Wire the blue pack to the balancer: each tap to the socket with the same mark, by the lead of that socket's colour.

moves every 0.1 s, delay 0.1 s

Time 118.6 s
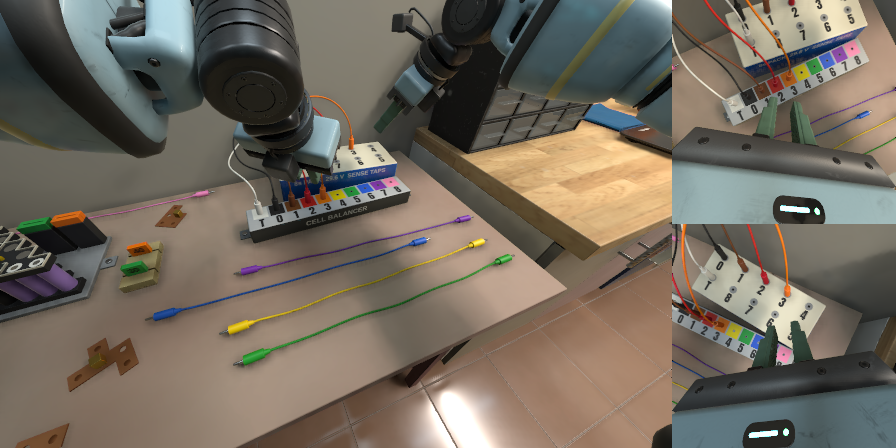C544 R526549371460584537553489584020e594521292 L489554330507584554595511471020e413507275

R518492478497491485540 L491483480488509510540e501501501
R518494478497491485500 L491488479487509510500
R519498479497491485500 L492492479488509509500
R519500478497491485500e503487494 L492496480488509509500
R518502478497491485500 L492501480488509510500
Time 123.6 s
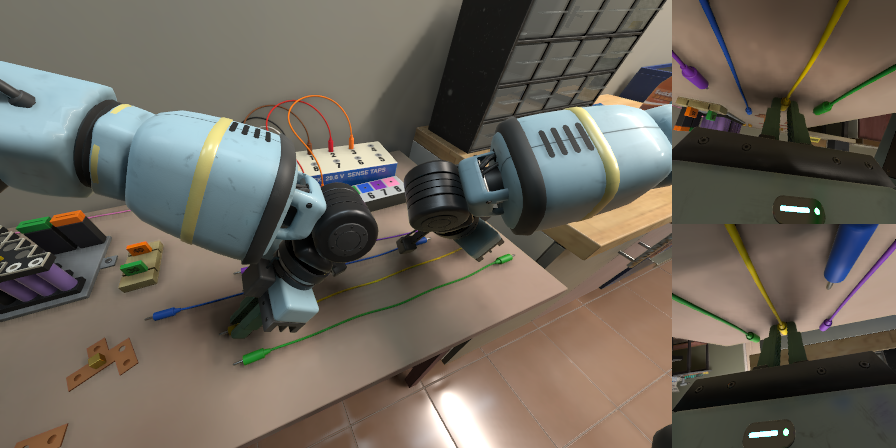C544 R568586323566570528462499592011e600517288 L466587283434570474536500407011e435512282

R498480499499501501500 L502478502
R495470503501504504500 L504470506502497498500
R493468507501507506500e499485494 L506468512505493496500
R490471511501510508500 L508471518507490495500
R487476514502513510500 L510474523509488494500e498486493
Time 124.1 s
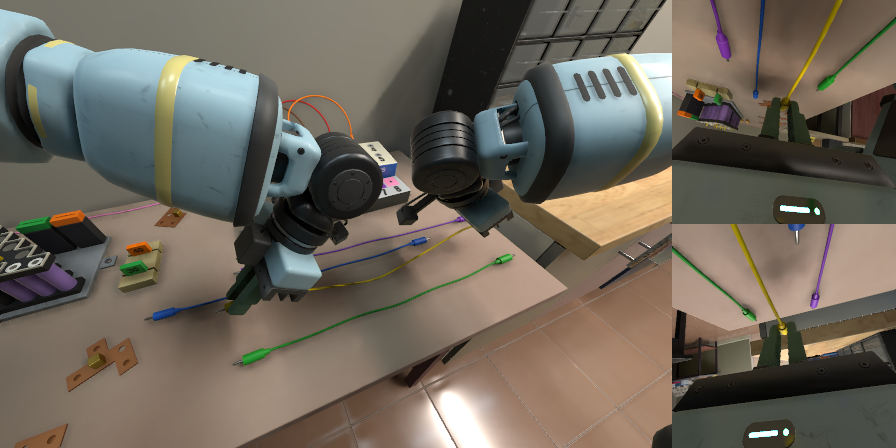C544 R566573325563575523469497595011e601512286 L468573287439575474543503410012e433506279

R487478516503514511500 L510477525509486493500e498487493
R487478516503514512500 L510477525510486493500
R487479516503514512500 L510478524510486493500
R487479516503515512500 L511478525510487493500
R487480516502514511500 L511480526510487493500
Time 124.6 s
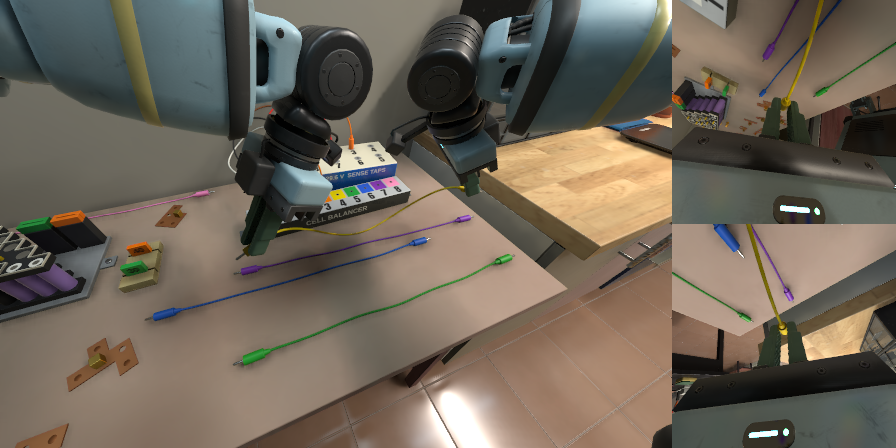C544 R559560334549586511497488599011e597509286 L474561301456586474566511426011e432500276

R487482516502514511500 L511481525510486493500
R487483516503514512500 L511482525509486493500
R487483515503514512500 L511483525509487493500e507495497
R487484516503514512500 L511484525510487493500
R487486516503514511500e487496503 L511485525510486493500
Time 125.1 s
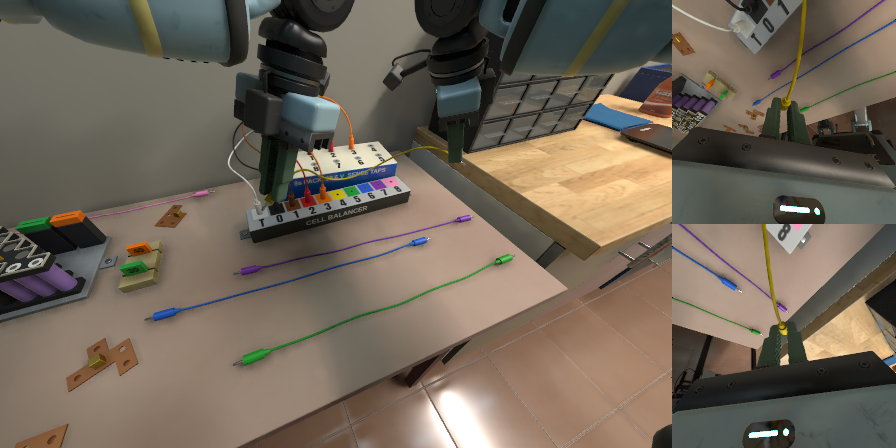C544 R552550342531595504527487595011e591507288 L480550315474595482584513447011e435498275

R487487516503514511500 L511487525510486493500
R486487516503514512500 L511488526510486493500
R486489516503514512500 L511489526511487493500
R485489518503513512500 L511490525511488493500
R485491520504512513500 L512492524512489493500
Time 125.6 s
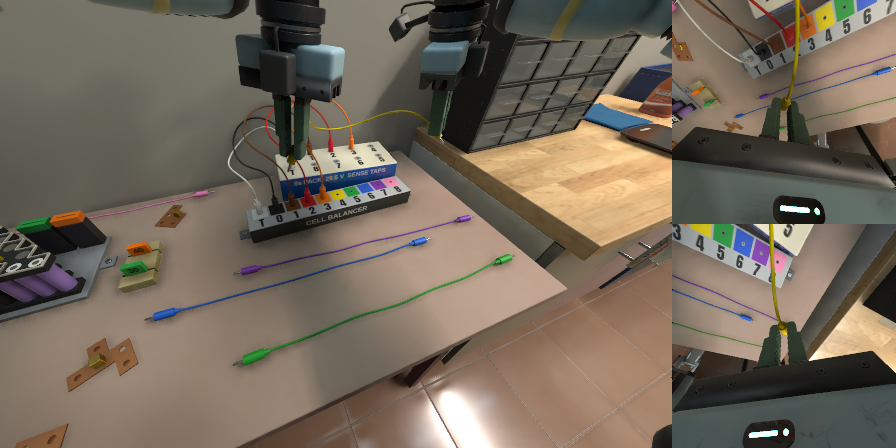C544 R544543351510599504554492584011e584507290 L486543329490599496596508473011e439498275

R485493522506510514500 L513496524514490493500
R485495525508508515500 L513499522516492494500e493502501
R484496527509506515500 L512502520516494494500e487506503
R484499529510504515500 L511506518517496495500e484509505
R484501530511502515500 L511509515518498496500e482512506
